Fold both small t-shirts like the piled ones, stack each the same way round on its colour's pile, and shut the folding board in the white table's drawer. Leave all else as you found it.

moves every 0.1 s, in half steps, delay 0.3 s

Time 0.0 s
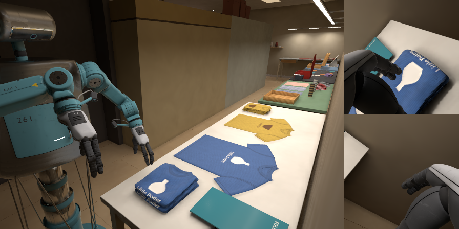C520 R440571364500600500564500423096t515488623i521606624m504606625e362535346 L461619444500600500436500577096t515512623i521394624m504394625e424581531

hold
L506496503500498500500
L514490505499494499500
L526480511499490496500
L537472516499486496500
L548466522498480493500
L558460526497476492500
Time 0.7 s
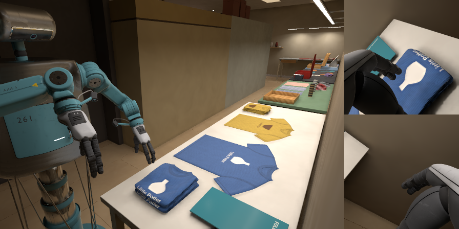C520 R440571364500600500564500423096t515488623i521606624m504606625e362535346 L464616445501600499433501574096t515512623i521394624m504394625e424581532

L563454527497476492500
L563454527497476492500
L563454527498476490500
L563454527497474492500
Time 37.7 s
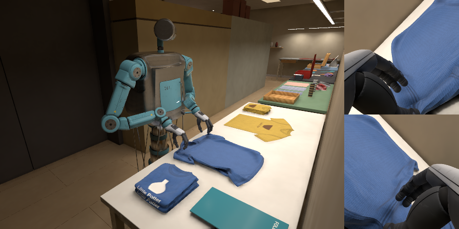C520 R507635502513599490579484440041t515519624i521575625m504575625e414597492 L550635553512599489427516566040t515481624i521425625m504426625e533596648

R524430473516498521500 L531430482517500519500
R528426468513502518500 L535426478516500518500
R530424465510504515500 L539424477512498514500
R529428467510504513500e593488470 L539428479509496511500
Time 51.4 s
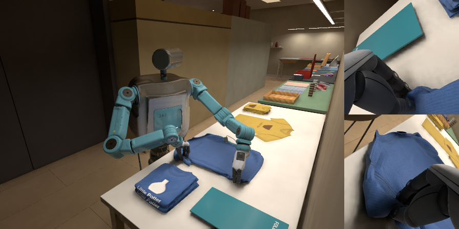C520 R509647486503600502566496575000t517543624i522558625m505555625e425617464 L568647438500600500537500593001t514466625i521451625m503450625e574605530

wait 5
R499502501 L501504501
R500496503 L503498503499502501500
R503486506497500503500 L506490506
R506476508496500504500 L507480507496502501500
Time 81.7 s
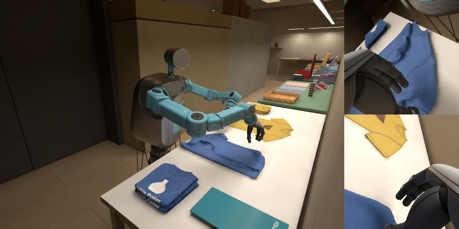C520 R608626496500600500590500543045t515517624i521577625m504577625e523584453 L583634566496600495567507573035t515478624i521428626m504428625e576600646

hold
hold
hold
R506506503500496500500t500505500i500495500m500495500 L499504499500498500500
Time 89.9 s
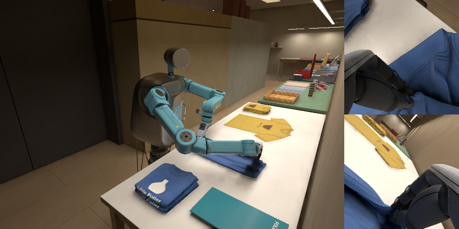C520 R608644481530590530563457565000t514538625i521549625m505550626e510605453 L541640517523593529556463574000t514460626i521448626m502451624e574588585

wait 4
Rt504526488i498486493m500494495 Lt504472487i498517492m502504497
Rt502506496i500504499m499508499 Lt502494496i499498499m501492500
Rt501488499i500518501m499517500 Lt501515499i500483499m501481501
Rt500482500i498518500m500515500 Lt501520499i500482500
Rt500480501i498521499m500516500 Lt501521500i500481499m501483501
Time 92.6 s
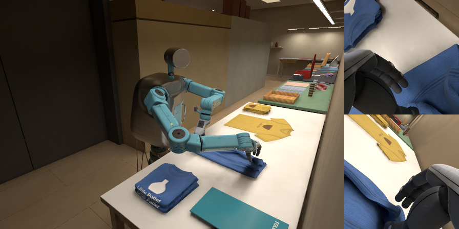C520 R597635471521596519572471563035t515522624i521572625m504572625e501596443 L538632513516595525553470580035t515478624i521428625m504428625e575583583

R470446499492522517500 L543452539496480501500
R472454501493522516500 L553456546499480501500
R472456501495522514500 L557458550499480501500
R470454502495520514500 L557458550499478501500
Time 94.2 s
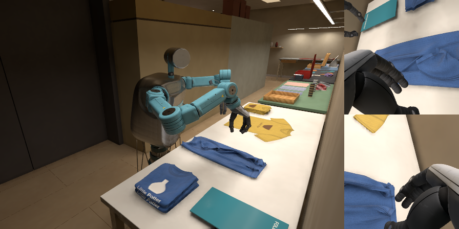C520 R574598470487599497597513518035t515522624i521572625m504572625e496572436 L573598544502598521508479598035t515478624i521428625m504428625e586566626

hold
R503500503 B500500499
R506500506500498500500 L501500504500498500500 B500500497
R509500508 L503500508 B500500494
R510500513500496500500 L504500513500496500500 B500500492
R513500515500496500500 L503500514500496500500 B500500490
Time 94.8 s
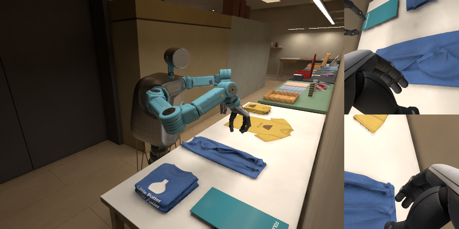C520 R574598470487599498597513518035t515522624i521572625m504572625e496572436 L573598544502598521507479598035t515478624i521428625m504428625e587566626

R517500519500496500500 L505500518500496500500 B500500488
R522500521500494500500 L505500521500494500500 B500500486
R523502522500492500500 L505500524500494500500 B500500484
R525502526500492500500 L506500525500492500500 B500500483
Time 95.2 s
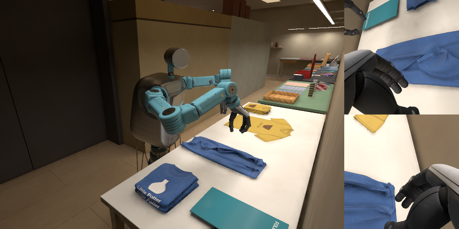C520 R574598470487599497597514518035t515522624i521572625m504572625e496572437 L573598544502598521507479598035t515478624i521428625m504428625e588566625

R527500529500492500500 L508500527500492500500 B500500481
R529498531500492500500 L509500531500492500500 B500500480
R530500532500492500500e533492515 L509500531500492500500 B500500479
R530500535500492500500 L508500532500492500500 B500500478
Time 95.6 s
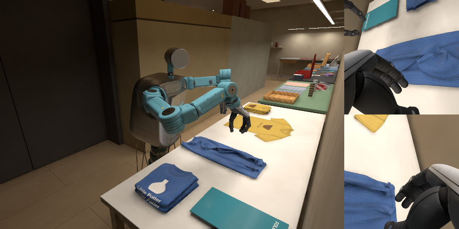C520 R574598470487599497597514519035t515522624i521572625m504572625e495572438 L573598544502598521507479598035t515478624i521428625m504428625e591567625

R532500533500492500500 L508500532500490500500 B500500477
R532502533500490500500 L509502534501490501500 B500500477
R533500535500490500500 L509502534501490501500 B500500477
R533500535500490500500 L509500534500490500500 B500500477
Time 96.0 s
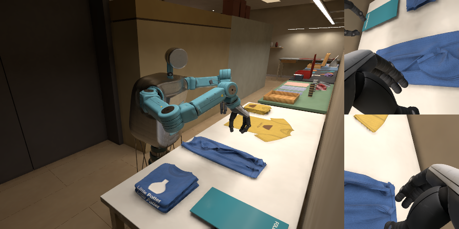C520 R574598470486599497597514518035t515522624i521572625m504572625e494571440 L573598544502598520508480598035t515478624i521428625m504428625e593567624

R530500535500492500500 L509498534500492500500 B500500478
R529500533500492500500 L508500532500492500500e494494538 B500500478
R530500532500492500500 L506500531500492500500 B500500479
R529500531501492499500 L508500530500492500500 B500500480
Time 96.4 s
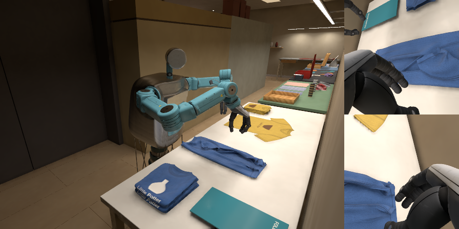C520 R574598469486599498597514518035t515522624i521572625m504572625e493571442 L573598544502598520507479598035t515478624i521428625m504428625e596568623

R527498529500492497500 L508498527500492500500 B500500481
R525500526499492499500 L506500525500492500500 B500500482
R523500522500494500500 L506500523500494500500 B500500484
R520500522500494500500 L506500520500494500500 B500500486
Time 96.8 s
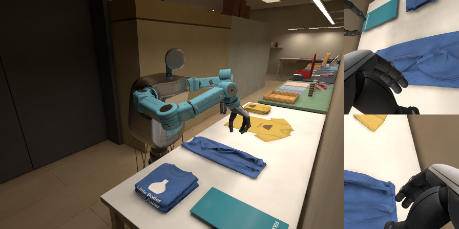C520 R573598469486599498597514518035t515522624i521572625m504572625e492571445 L573598544502598520508480598035t515478624i521428625m504428625e598567623

R517500519500494500500 L505500518 B500500488
R514500514 L505500515500496500500 B500500490
R512500511500498500500 L503500511 B500500492
R509500508500498500500 L502500507501498501500 B500500495
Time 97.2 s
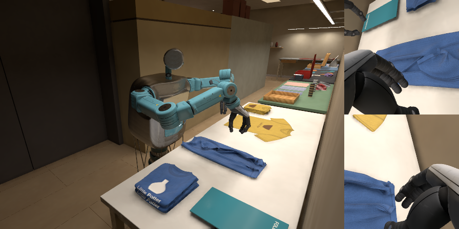C520 R573598469486599497597514518035t515522624i521572625m504572625e491570447 L573598543502598520508480598035t515478624i521428625m504428625e599567622

Re501492501 L501500504 B500500497
hold
R500500500
hold
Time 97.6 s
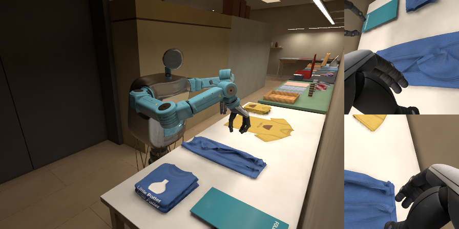C520 R573598469486599498597514518035t515522624i521572625m504572625e491569448 L573598544501598521508479597035t515478624i521428625m504428625e599567622

hold
L501500499
R501504496500502500500 L507504490499496499500
R504510493500504497500 L517510480497494500500
R507516487500508497500 L528516466494490500500
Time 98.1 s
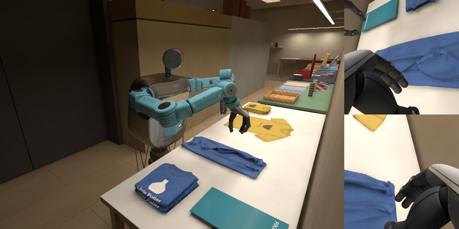C520 R573598469486599498597514518035t515522624i521572625m504572625e491569448 L573598543501598521508479597035t515478624i521428625m504428625e599567621

R508520486500510497500 L537520455494486500500
R511526480501512496500 L546526444493482499500
R512530476501514496500 L551528435491480497500
R512532476500516494500 L554530433490480496500
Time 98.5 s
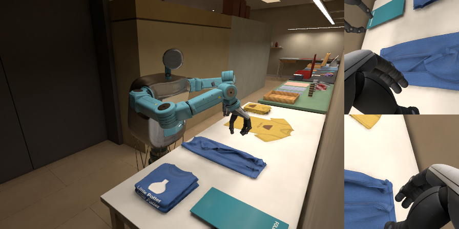C520 R575601467488599498598512513035t515522624i521572625m504572625e490571447 L579601537500598518501482598035t515478624i521428625m504428625e600569618

R512532479500516494500 L555532431489480497500
R515532479500516494500 L555532431489478497500e502514460
R515534479500516494500 L554532430490478499500
R515536479500514494500 L550532428491480497500
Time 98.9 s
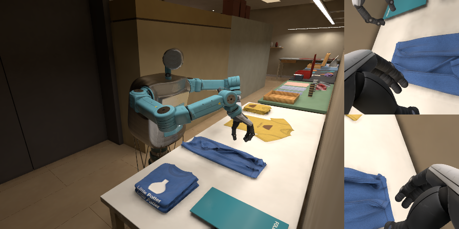C520 R577608462491600500600509502035t515522624i521572625m504572625e489575447 L590608522499599511486489598035t515478624i521428625m504428625e601574610

R515538479500514494500 L543538427491482497500
R517540480499512496500 L537542424494486497500
R518540481499512496500 L533544423494486497500
R519542483499512496500 L528544422494486497500
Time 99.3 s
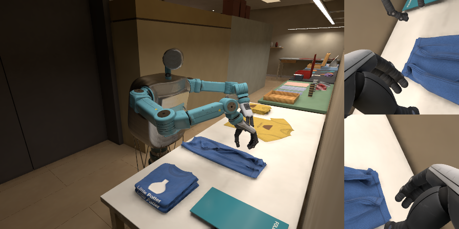C520 R581616457495600501599505490035t515522624i521572625m504572625e489579447 L600615507498600505472494596035t515478624i521428625m504428625e601577599

R518544484499514496500 L528544425494488497500
R515540487500512497500 L524538432494490497500e480510437
R514532488500510497500 L520534442497490497500
R511524491500506497500 L515524456497492497500
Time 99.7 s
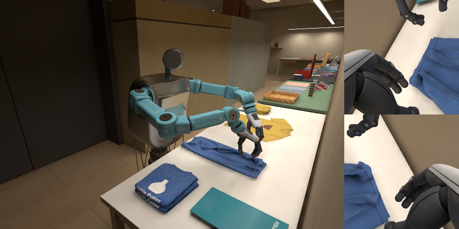C520 R585626453498600500598502480035t515522624i521572625m504572625e490583449 L608626488499600502462498592035t515478624i521428625m504428625e598582584

R508518494499504499500 L511518469497494497500
R504510499499502499500 L507508484
hold
hold
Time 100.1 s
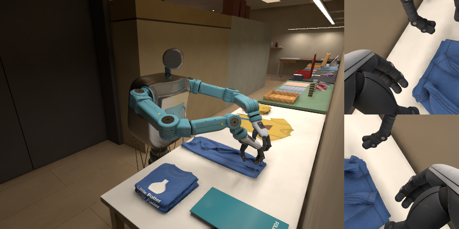C520 R587630451499600500597501476035t515522624i521572625m504572625e492586451 L610631480500600501457499590035t515478624i521428625m504428625e594583574

L500500500
L501502499
R504506499 L501506496
R510512498 L501512490
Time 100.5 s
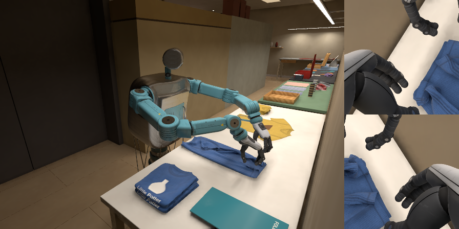C520 R588631451500600500597500475035t515522624i521572625m504572625e492586451 L611631479501600500457500590035t515478624i521428625m504428625e593584574

R514522500 L504520484
R518528501 L505528480
R521536501 L505538477
R520542500e522510518 L507544479
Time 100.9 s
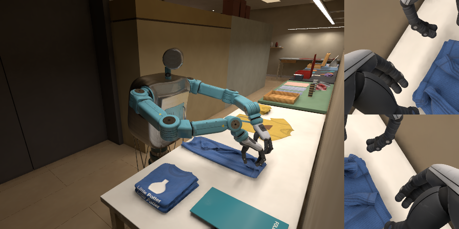C520 R589633451500600500597500475035t515522624i521572625m504572625e493587452 L611633478500600500457500590035t515478624i521428625m504428625e592585572

R514544500 L504544484
R508540500 L503540491
R503532500 L500530497
R500524500 L500524500
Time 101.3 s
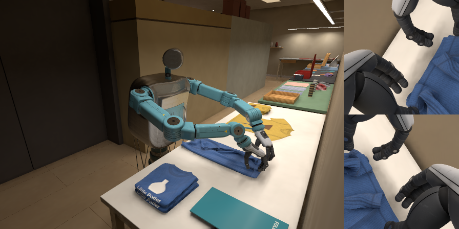C520 R593642451500600500597500476035t515522624i521572625m504572625e497590456 L612642473500600500457500590035t515478624i521428625m504428625e588588566

R500516500 L501518501
R500512500 L500510500
Rt501504500i500498500m500499500 L500508500
Rt501507499i500496499m500498499
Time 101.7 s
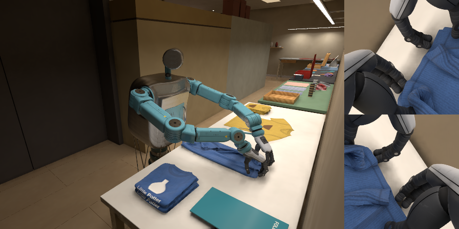C520 R594647451500600500597500475035t515522624i521572625m504572625e498592457 L612647473501600500457500590035t515478624i521428625m504428625e587591565

Rt501507499
Ri500497500m500498500
Rt501502500i500500501
Rt501500501
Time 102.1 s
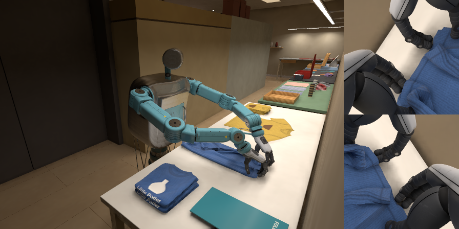C520 R594647451500600500597500476030t515525623i521569624m504570624e498592458 L612647473501600500457500590035t515478624i521428625m504428625e587591565

Rt501502500i500499500m500499500 Lm500501500
R499506499t501511498i500493498m500496499 Lt500496500i500504500m500504500
R497508500t503523494i499485496m500492498 L500508503
R496508501t503528490i499482494m500490497 L499508504i500504500m500504500
R496504501t503523491i499486495m500491497 L497508506t501496500i500504500m500505500
R496502501i500489496m500492498 L497508506i500504500
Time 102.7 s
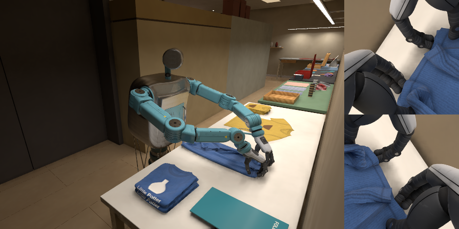C520 R593647451500600500597500476020t515531623i521565624m504567624e498593457 L612647473500600500457500590032t515477624i521430625m504430625e587591565

R494502500t502516493i500488496 L497508506t501497500i500504500m500505500
Rt502516493i500487496m500493499 L497508506t501497500i500504500m500505500
R496502501t501517492i499486495m501493498 Lt501497500i500504500m500505500
R496502501t501519491i499485494m501492497 L497508506i500505500m500505500
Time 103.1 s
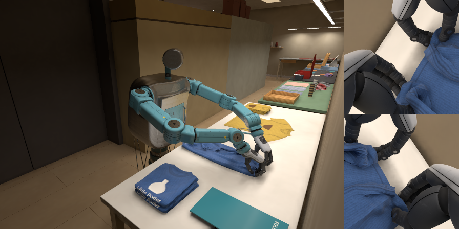C520 R592648452500600500597500475000t517543620i521558622m504559623e496593456 L612647474501600500457500590023t514473624i521435625m505436625e588591567

R494504500i499484494m501492497 L497508506t501497501i500505500m500505500
R494504500 L497508506t501497501i500505500m500505500
R496504501t502520491m500492497 L497508506t501497501i500506500m500505500
R497504500i499483493m500491496 Lt501495500i500506500m500506500
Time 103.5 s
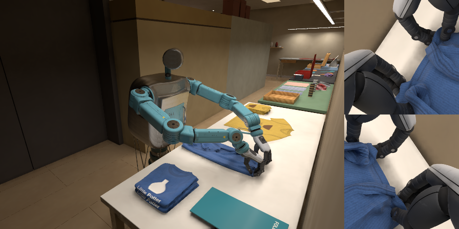C520 R592648452500600500597500475000t517543620i521558623m505558624e495593456 L611647475501600500457500590015t515470624i521439625m505441625e588592568

Rt501521490 Lt501495500i500507500m500506500
Rt501522490 Lt501494500i500508499m500507499
Rm500491497 Lt501498500i500509498m500507499
Rt501522489 Lt501487496i499511496m500506497
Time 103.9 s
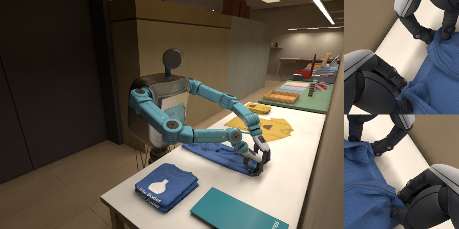C520 R591648452500600500597500475000t518543621i522557624m504557624e495593455 L611647475501600500457501590007t515467625i521443626m504446626e589592569

Rt501523489i497482493 L499510504501500501500t503474490i498519492m500510494
Rm501491496 Lt505463483i497525488m501513492
Ri496482492 L500510503
Rt501524488i495482492m501490496
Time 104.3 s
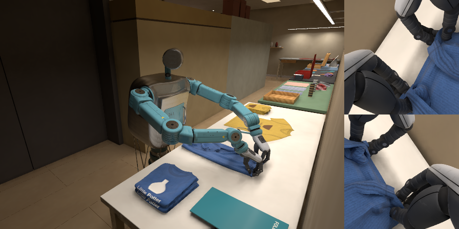C520 R591648452500600500597500475000t518543622i523557624m504556624e495593455 L611647475501600500457501590003t514466625i521448626m504449626e589592569

hold
Rm500490495 Li497525488
Rt501525488i491486494m500489495
hold
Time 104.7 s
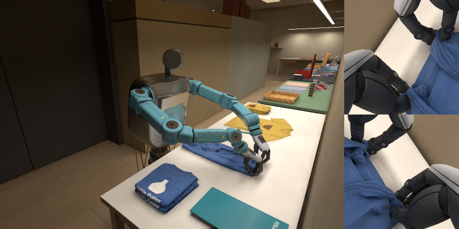C520 R591647452500600500597500475000t519543622i528554624m505556625e495593455 L611647475500600500457500590000t515464625i521448626m502451625e589592569

R500500500i492485493 L499504501t504465484
R499492501i496482492 L497496503
R497480500i497481491 L499484504
R497468500t505524488 L499470504m503512494
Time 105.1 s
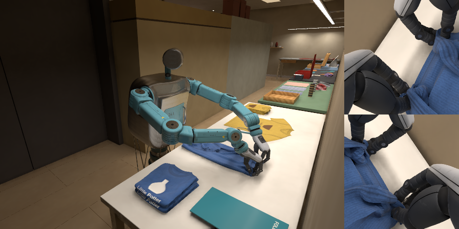C520 R591647453500600500597500476000t515545622i523555625m504555625e495593455 L611647475500600500457500590000t515464625i521449626m502451625e589592569

R496458504m501489495 L496458504e511476508
R494452509501502499500 L494452506499500499500e514472514
R492448509m500488494 L492450509
R489448509499500499500t504525487i496481491 L489448512
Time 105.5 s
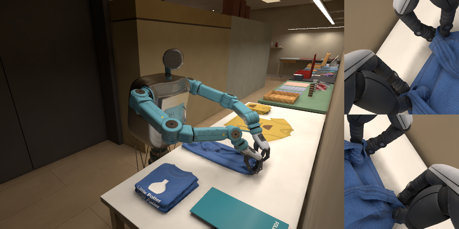C520 R590642453500600500597500475000t514545622i523555625m504555625e494591453 L610642476500600500457500590000t515464625i521449626m504451626e591589570

R486452514499500499500e487474485 L488448513497502500500
R485452516 L486452514
R483454517500502497500 L483454517497500500500
R481454517 L482454519
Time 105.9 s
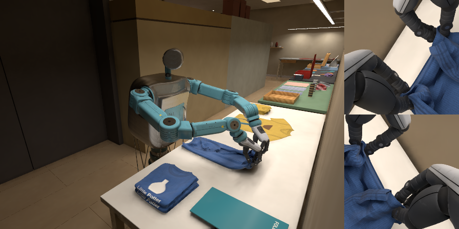C520 R588632455501600499597499475000t514545622i523555625m503554625e491586450 L608631478501600499457501590000t516464625i522449626m507451626e594584574

R478456520500500497500 L481456520499502499500
R476458524500500497500 L478458523497502497500
R476460524499502496500 L475460523496502499500
R475462526 L474462525
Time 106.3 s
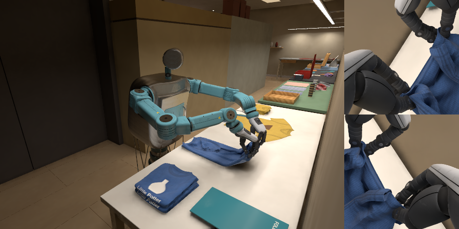C520 R584621459503600499596497474000t514545622i522555625m503554625e488582447 L605621482501600497458503591000t516464625i522449626m507451626e596580579

R472464526500502497500 L474466527497502500500e510482527
R469466529499502496500 L472466529496502499500
R471470527499502496500 L475470526496502499500
R476476524 L478476523
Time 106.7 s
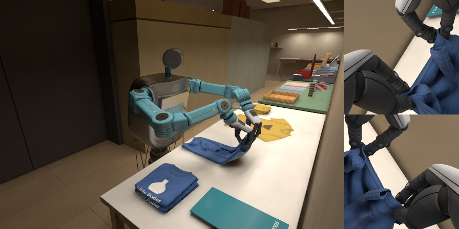C520 R579613464506600498596494473000t514545622i522555625m503554625e485580445 L599613487503600494459506591000t516464625i522449626m507451626e598577584

R482484519500500497500 L482484519499500499500
R486488514 L488486513499500499500
R490492507e497490497 L492492506
L497498503
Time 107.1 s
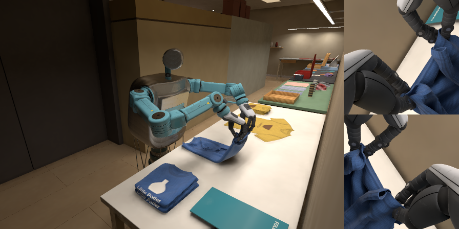C520 R574607470509600497595491472000t514545622i522555625m503554625e483578444 L594607492504600492460509591000t516464625i522449626m507451626e600575589

hold
L500500500
hold
hold
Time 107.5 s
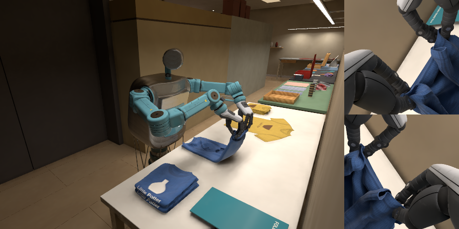C520 R572605471510599497595490472000t514545622i522555625m503554625e482577443 L593606494504599491460510591000t516464625i522449626m507451626e600575590

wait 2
B499500500
B492501500
B479502500
B465503500
B453505500
B446506500
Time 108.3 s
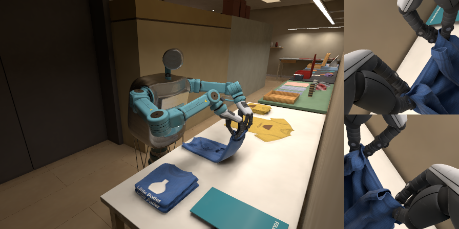C520 R571606472510600498595490472000t514545622i522555625m503554625e479577446 L591606495504600491460510591000t516464625i522449626m507451626e597575593

B444506500
B446505500
B452504500
B462504500
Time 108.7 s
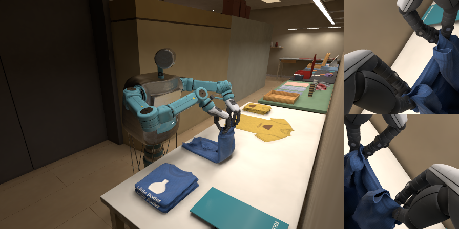C520 R555605488510599497595490472000t514545622i522555625m503554625e463577462 L576606511504600491460510591000t516464625i522449626m507451626e581575609

B475503500
B490501500
hold
hold
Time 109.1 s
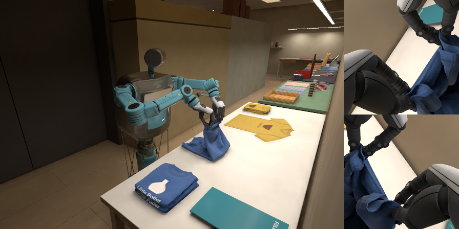C520 R541605502510599497595490472000t514545622i522555625m503554625e450577475 L561605525504599491460510591000t516464625i522449626m507451626e568575621

hold
hold
hold
hold
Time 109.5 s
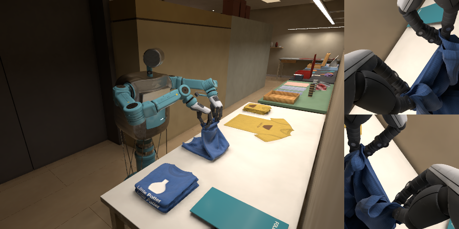C520 R540606502510599497595490472000t514545622i522555625m503554625e450577475 L561606525504600491460510591000t516464625i522449626m507451626e568575621

hold
R494502506500502497500 L496502504497502500500
R489504512498502493500 L490504510494502497500
R482506516496504490500 L486506517490504496500
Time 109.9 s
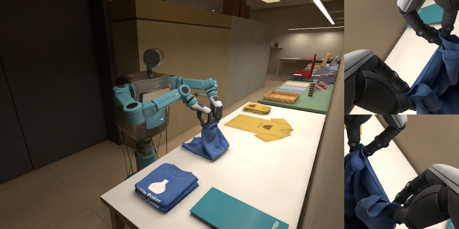C520 R540605503510599497595490472000t514545622i522555625m503554625e450577475 L561606525504600491460510591000t516464625i522449626m507451626e568575621

R476508522496506487500 L482508522486506495500
R472512529494506483500 L478512526483506495500
R469516532493508482500 L475514529481506493500
R467520532494508483500 L474520530481508493500
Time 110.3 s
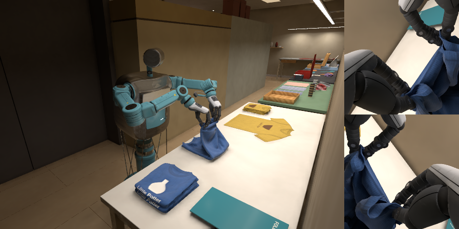C520 R537607506517598495594483469000t514545622i522555625m503554625e448580474 L558607528507598484463518591000t516464625i522449626m507451626e569578627

R468522530495506485500 L472524529484508493500
R472526529497504489500 L475528526490504496500
R475530526497502494500 L478530523494502500500
R479530522e497516503 L481530520497502500500
